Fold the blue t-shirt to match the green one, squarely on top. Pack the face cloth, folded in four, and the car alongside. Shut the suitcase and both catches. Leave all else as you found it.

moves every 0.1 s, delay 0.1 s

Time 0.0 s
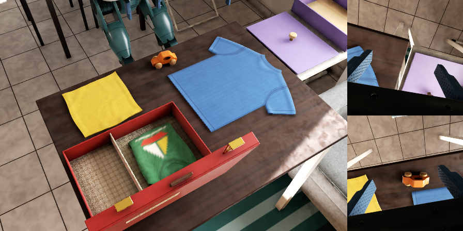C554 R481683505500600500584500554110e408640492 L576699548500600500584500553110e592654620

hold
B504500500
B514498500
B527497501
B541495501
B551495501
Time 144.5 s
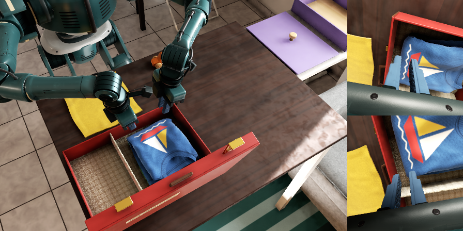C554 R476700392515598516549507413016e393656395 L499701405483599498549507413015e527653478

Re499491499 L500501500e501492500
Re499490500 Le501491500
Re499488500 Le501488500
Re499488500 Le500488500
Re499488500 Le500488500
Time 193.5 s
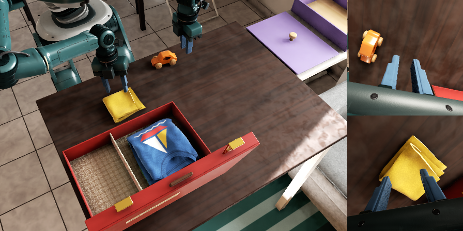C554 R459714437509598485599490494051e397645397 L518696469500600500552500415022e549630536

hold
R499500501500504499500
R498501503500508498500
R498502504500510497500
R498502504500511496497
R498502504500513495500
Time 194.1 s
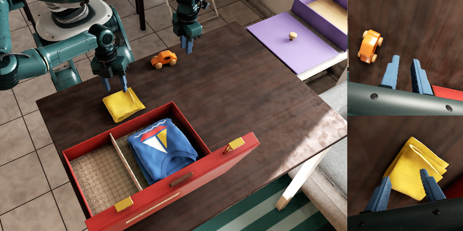C554 R458714438511598484598486483051e397647397 L518696469500600500552500415022e549630536

R498503504499514495500
R498504504499515495500
R498504504500516495497
R498504503500517494500
R499505502500517494500
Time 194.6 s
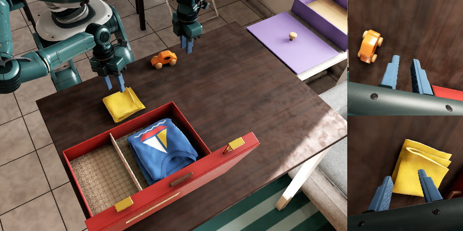C554 R457716440515597480588478458045e396651398 L518696469500600500552500415022e549630536

R499506503500518494500e501509503
R499506502500518495496e502510504
R499506501499518495500
R499506501499517494500
R499507501500517494500
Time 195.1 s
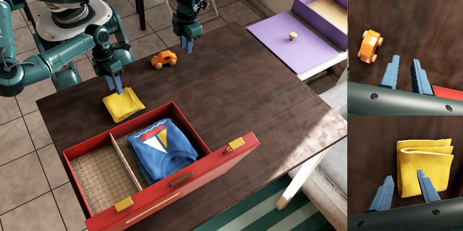C554 R457719441517595474567469432041e396657400 L518696469500600500552500415022e549630536

R500507500500516495500
R500506499499512496500
R500506500499506498497
R500506499500502499500
R500507499
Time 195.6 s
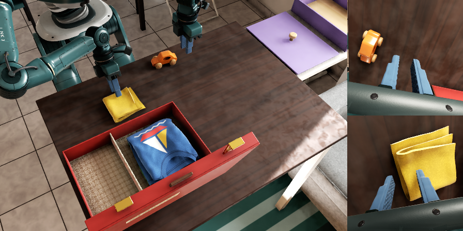C554 R457722441518594470549465420038e396663402 L518696469500600500552500415022e549630536

R501507498
R501505499
R501503499
hold
hold
R501501498497500498497
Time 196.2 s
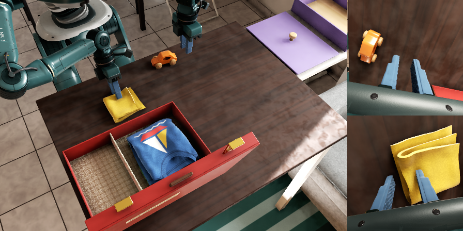C554 R457725441519594470549465420038e395664403 L518696469500600500552500415022e549630536

R502501497494500496493
R502501496492500496500
R501500498493500496497
R502501497493501496500e507499502
R502500498493500495497e509495501
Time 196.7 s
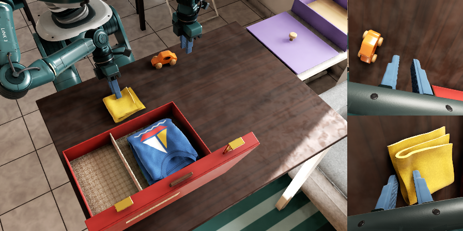C554 R457724440524589461546454424028e396665403 L518696469500600500552500415022e549630536

R503501497492500495500e513491500
R502500497492500495497e516490501
R502501496492500495500e515491502
R502501497493500496496e512494502
Re509494501
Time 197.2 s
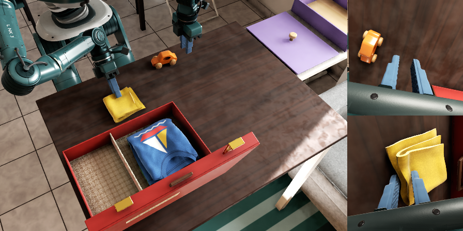C554 R458724439531580449542441431019e403661404 L518696469500600500552500415022e549630536

R501501498e507493500
R501502498e504494499
hold
hold
R502502498500500500497
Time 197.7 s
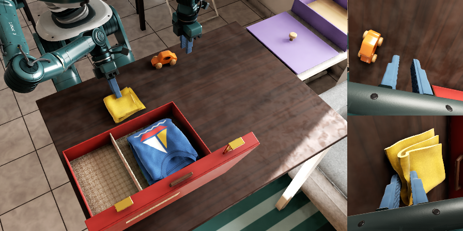C554 R458724439532579448541439432019e406658404 L518696469500600500552500415022e549630536

R502503497500500500494
hold
R501502497499500500494
hold
R501502498
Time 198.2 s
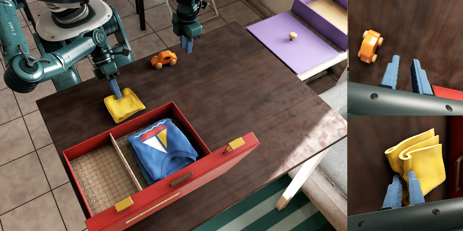C554 R459725438532579448541438433013e406658404 L518696469500600500552500415022e549630536

R501502498500500500494
R501502498500500500494
R501501499500500500495
R500501500501500500495
R500501500501500500495
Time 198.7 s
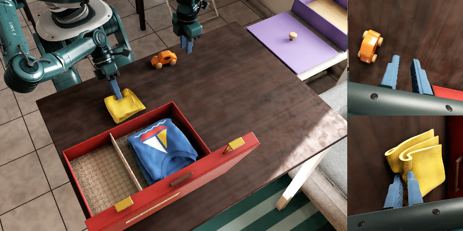C554 R459725437532578447541438433010e406658404 L518696469500600500552500415022e549630536

hold
hold
R500498500
R501495499
R501492498
R501490498
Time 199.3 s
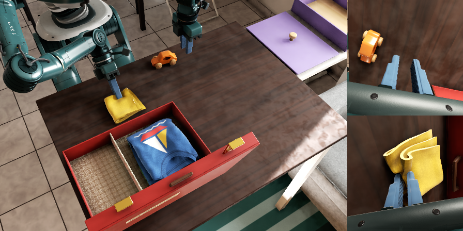C554 R459723437532579448541438433009e406657403 L518696469500600500552500415022e549630536

R501489499
R501490499e505488498
R501491498e507484498
R501492499e506487499
Re503494500
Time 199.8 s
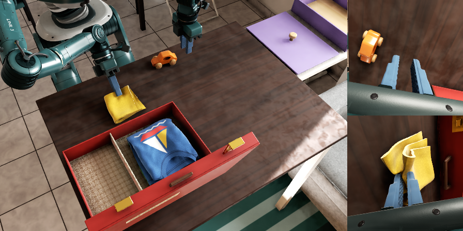C554 R460718436532579448541438433009e407652402 L518696469500600500552500415022e549630536

hold
hold
R501495498
R502489497
R503485496501501500500
R503485495
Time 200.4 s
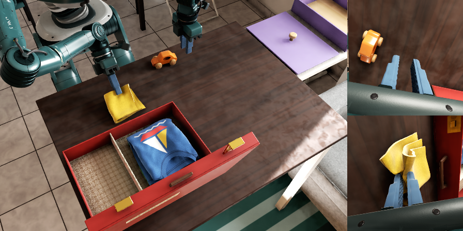C554 R460715436532579448541439433009e407649401 L518696469500600500552500415022e549630536

R503483494501500501500
R503482494501500501500
R503480493501500501500
R503480493501500501500
R504478492502500500500
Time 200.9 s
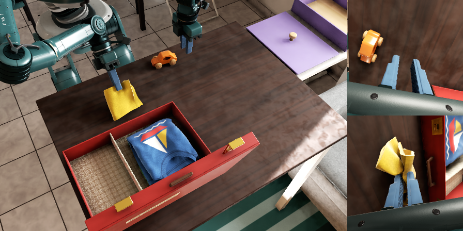C554 R461706433531580449542441431009e405642399 L518696469500600500552500415022e549630536

R504478491
R504478490501501501500
R503478490
R503478489501500501500
R503478489502500501500
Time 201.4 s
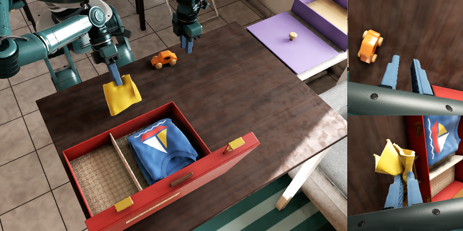C554 R463695428530582451542443430009e401635397 L518696469500600500552500415022e549630536

R502479489
R501480489
R500482489
R499483488501501500500
R499485489
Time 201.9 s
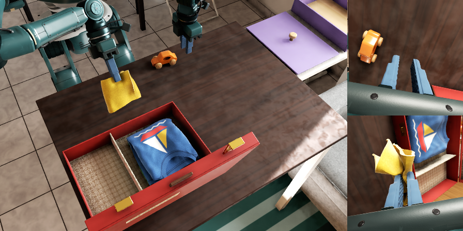C554 R464684422529583453543444429009e395628395 L518696469500600500552500415022e549630536

R499486490
R499488491e492490499
R499489491
R499494495
hold
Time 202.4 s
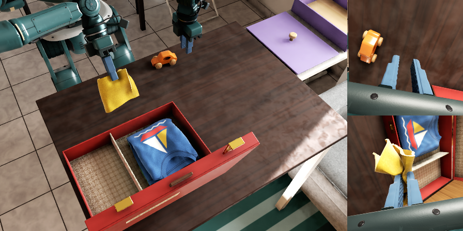C554 R463677417529584453543445428009e390623394 L518696469500600500552500415022e549630536

R500500500
hold
R500500500501500500500
hold
hold
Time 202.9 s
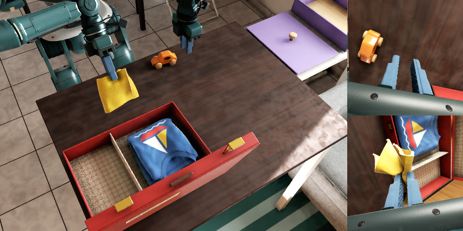C554 R463676417529584454543445428009e390623394 L518696469500600500552500415022e549630536

hold
hold
R499499493
R497498486
R496498482
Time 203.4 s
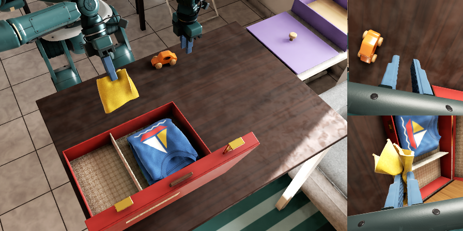C554 R463676416529584454543446428009e389623394 L518696469500600500552500415022e549630536

R496498481500501500500
R497498479
R497498478
R496498476
R496499475
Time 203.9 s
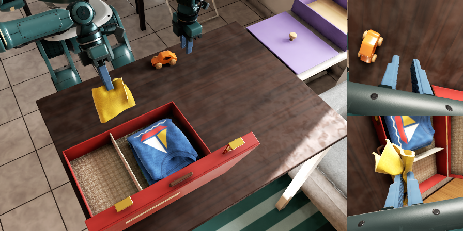C554 R461675405528584454542446427009e380623393 L518696469500600500552500415022e549630536

R497499473
R497500473499501500500
R497499471
R498499470
R498500470
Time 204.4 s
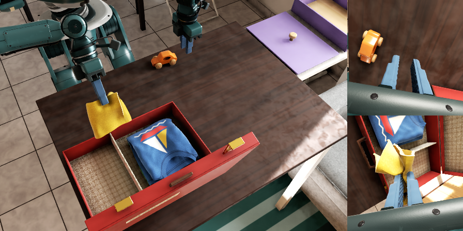C554 R460675391528584453542445428009e373624393 L518696469500600500552500415022e549630536

R499500470
R500500468500501500500
R500500467
R500502466
R500503465e499501500
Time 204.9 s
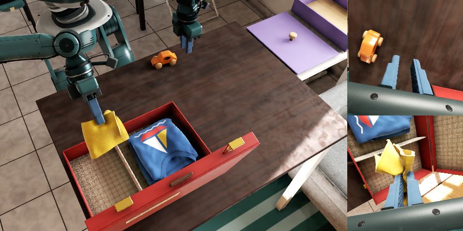C554 R459675374527584453541446427009e369625393 L518696469500600500552500415022e549630536

R500503465
R501503465499500499500
R502505467
R504505468
R506505472499500500500
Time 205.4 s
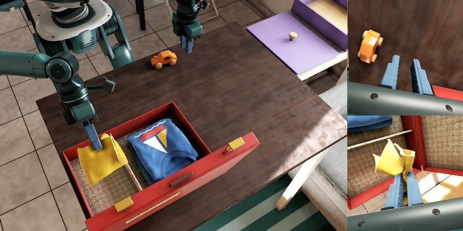C554 R459677356528583452541445427009e369626393 L518696469500600500552500415022e549630536

R507506475
R509509478499500499500
R510512480
R510516482499500499500
R509519483
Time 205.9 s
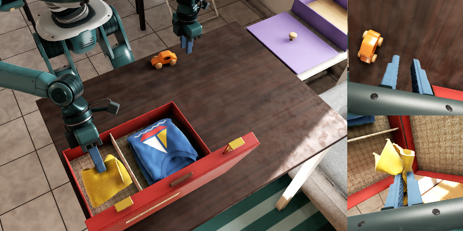C554 R463681343528583452541444428009e376629392 L518696469500600500552500415022e549630536

R508521487499500500500
R506520491
R503520495
R502518497499500499500
R501518498
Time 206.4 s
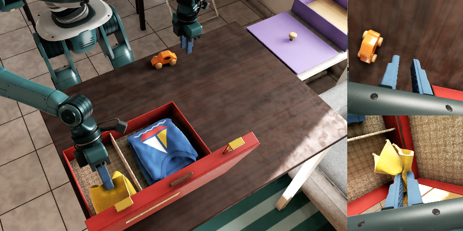C554 R467691337528582451541443429009e383635393 L518696469500600500552500415022e549630536

R501516499
R500510500
R500503500
hold
hold
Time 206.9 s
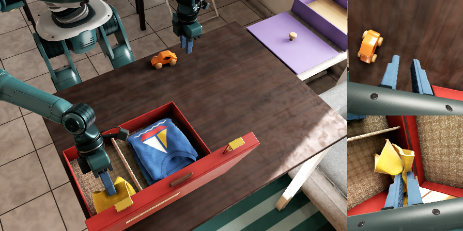C554 R467698336529582450541442429009e383638393 L518696469500600500552500415022e549630536

hold
hold
hold
R502498496
R504497493
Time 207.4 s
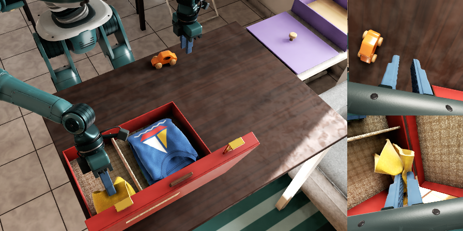C554 R467698336529582450541443429009e383638393 L518696469500600500552500415022e549630536

R505497492
R504498492
R503500494
R502502497
R501506500
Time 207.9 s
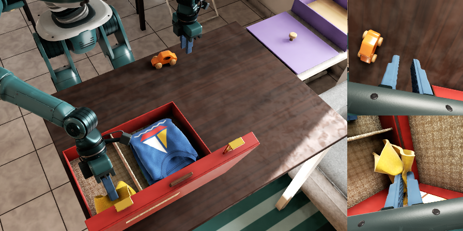C554 R470697332529582450541443429009e387638394 L518696469500600500552500415022e549630536

R499510501
R498511503
R496510505
R495508508501500501500
R494507510
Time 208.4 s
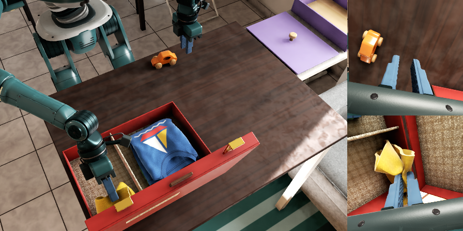C554 R469702334529582450541443429009e387640394 L518696469500600500552500415022e549630536

R494507511501501501500
R493508511502501501500e492498499
R494508511 Le499498500
R495508510502500500500
R494509510502500501500
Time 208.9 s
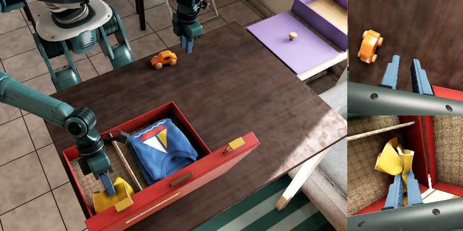C554 R466705340527583452541445427009e383640393 L518696469500600500552500415022e549630536

R494509510502500501500
R494508510502500501500
R494509510503500502500
R494510509503500502500
R495510509503500502500
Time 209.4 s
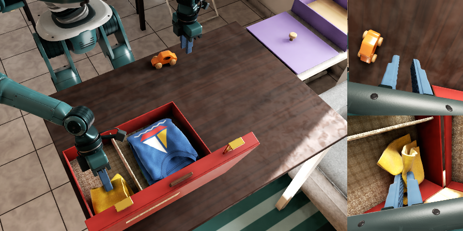C554 R462710345525586456543449425008e380641393 L518696469500600500552500415022e549630536

R495509509504500502500
R495508509504500502500
R495508509503500502500
R495508509503500502500
R495507508504500502500
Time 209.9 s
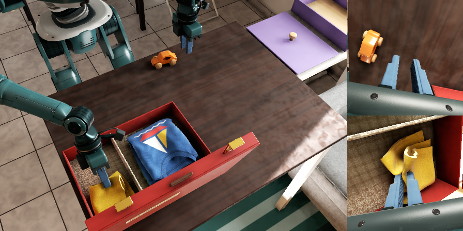C554 R460715350522589461544455423008e379642393 L518696469500600500552500415022e549630536

R496507507504500502500
R496507506503500501500
R497506507503500501500
R496505506503501502500
R497505505
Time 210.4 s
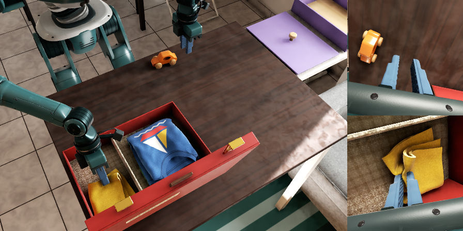C554 R458718353520592466546461420008e378644394 L518696469500600500552500415022e549630536

R498504503501500501500
hold
hold
R500502501502500501500
R500504503
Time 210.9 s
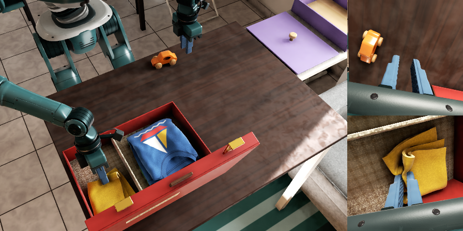C554 R457719354519593468546463420008e378644394 L518696469500600500552500415022e549630536

R500507504503500501500
R499508505503500502500
R498508504504500502500
R498508505503500502510
R498507505502500501507
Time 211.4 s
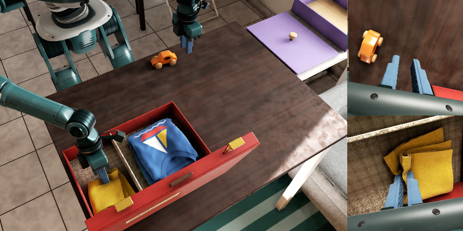C554 R457722356517594472547467418008e380645394 L518696469500600500552500415022e549630536

R498505505502500501508
R498502504502500501500
R498501504502500502509
R497500504503500502500
R498499504503500501505
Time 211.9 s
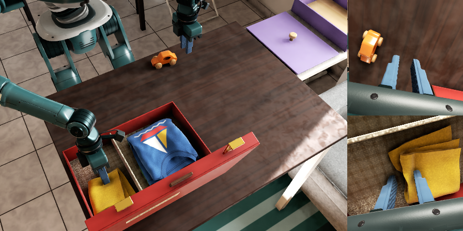C554 R456723358515596474547470417031e380645394 L518696469500600500552500415022e549630536

R498499504502500501500
R498499504502500501500
hold
R499500501
hold
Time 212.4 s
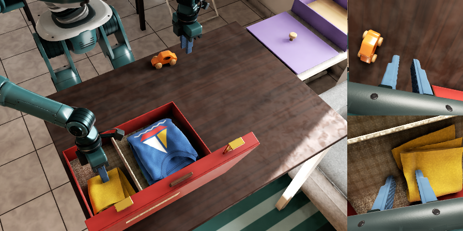C554 R455722360513597478548474416036e379645394 L518696469500600500552500415022e549630536

hold
R500491500
R499482501501500501503
R499475502502500501500
R499474504502500501505
R499471506502500501500
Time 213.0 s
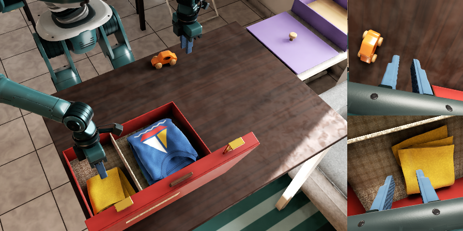C554 R454714360512597479548476416041e378642393 L518696469500600500552500415022e549630536

R499469509502500502503
R500469513503500502500
R500472518503500502500
R500479522503501502500
R501486523503501501500
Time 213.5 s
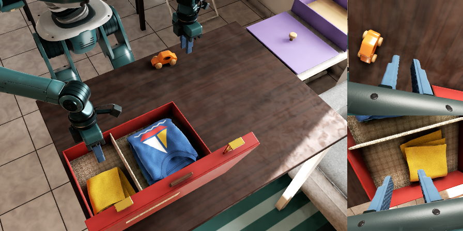C554 R454699367510598483549481415044e376635393 L518696469500600500552500415022e549630536

R501493515
hold
R500500500
hold
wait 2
R503498511501501501503
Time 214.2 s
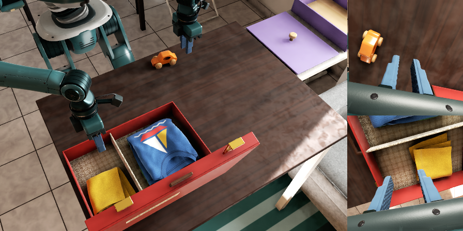C554 R454696372509599485548483414044e375633392 L518696469500600500552500415022e549630536

R505495523501502501500e505494500 Le499500500
R508492532502502501500e506492500
R508492536503502501500
R509492539503502501500
R509494542503502501503
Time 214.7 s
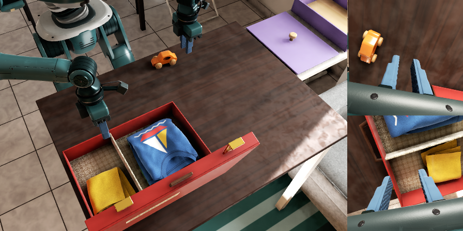C554 R457694384507599488546486412047e378631392 L518696469500600500552500415022e549629536

R510495546503502501500
R510496549503502501500
R510498551503502501500
R509500551503503501500
R509502552503503502500
